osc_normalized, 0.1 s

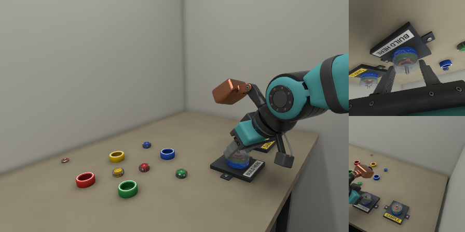R 383 -251 49, 51 -40 -76, 61 79 0, 55. Base. Camera 288 268 300, 46 -84 -28, -88 -46 -4

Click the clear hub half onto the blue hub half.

[0.001, -0.001, 0.024, -0.006, -0.006, 0.000, 0.18, 0.000, 0.000, 0.000]
